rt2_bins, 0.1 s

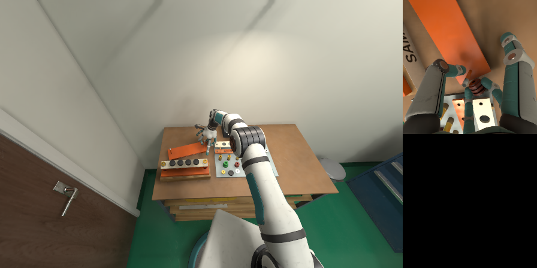R 604 431 905, -18 18 -97, 69 -68 -26, 43, tips 0 -25 144, 89 -29 145, 21 23 145, -21 24 146, -95 -31 143. Base. Camera 15 220 1738, 60 25 -76, 39 -92 0

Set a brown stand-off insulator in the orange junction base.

0 128 128 139 128 128 128 210 128 128 128 128 128 128 128 128 128 128 128 128 128 128 128 128 128 128
